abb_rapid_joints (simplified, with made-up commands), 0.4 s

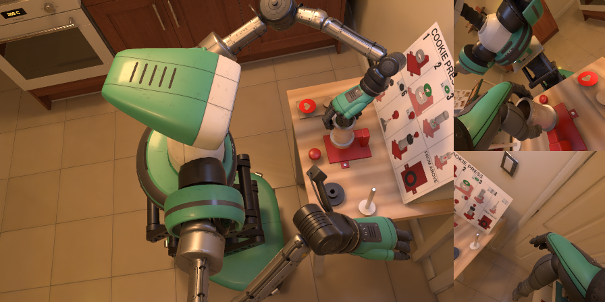R joints 28 113 26 110 111 -87 28, 410 -342 381, 0 0 -100, 100 0 0, 96, tips 15 -12 123, 21 106 124, 4 106 125, -13 107 122, -28 104 102. L joints 124 21 -112 74 150 -101 -124, 463 51 160, -3 -13 -99, 99 15 -5, 57, tips 16 -10 125, 24 -79 126, 6 -84 126, -10 -42 59, -22 -41 53. Torso joints 182. Base. Camera 265 -529 1224, -12 45 -88, 98 -9 -18
T_ROB_R: MoveAbsJ [28.3,112.5,26.0,109.5,111.2,-86.7,27.8], v10, fine, tool0;
T_ROB_R: g_MoveTo 96.0;
T_ROB_R: Set_thumb [14.9,-12.0,123.1];
T_ROB_R: Set_index [21.1,105.6,124.2];
T_ROB_R: Set_middle [3.9,106.3,125.3];
T_ROB_R: Set_ring [-12.6,106.7,121.6];
T_ROB_R: Set_little [-28.2,104.4,102.2];
T_ROB_L: MoveAbsJ [124.4,21.4,-111.6,74.3,150.4,-100.9,-124.1], v10, fine, tool0;
T_ROB_L: g_MoveTo 56.9;
T_ROB_L: Set_thumb [16.1,-9.9,124.6];
T_ROB_L: Set_index [23.9,-79.2,125.7];
T_ROB_L: Set_middle [6.5,-84.4,126.0];
T_ROB_L: Set_ring [-10.1,-42.0,58.9];
T_ROB_L: Set_little [-21.8,-40.5,53.3];
Set_torso [182.3];
Set_base [0.0,0.0,0.0];

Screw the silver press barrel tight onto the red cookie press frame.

T_ROB_R: MoveAbsJ [28.1,112.0,26.4,109.6,110.8,-87.1,27.9], v10, fine, tool0;
T_ROB_L: MoveAbsJ [124.2,42.0,-105.5,98.6,141.9,-68.2,-75.0], v300, fine, tool0;
T_ROB_L: g_MoveTo 64.7;
T_ROB_L: Set_thumb [15.7,-6.5,124.5];
T_ROB_L: Set_index [23.6,-86.8,125.7];
T_ROB_L: Set_middle [5.9,-87.6,126.0];
T_ROB_L: Set_ring [-10.1,-40.3,64.5];
T_ROB_L: Set_little [-21.0,-38.6,57.1];
Set_base [-0.1,0.0,0.0];
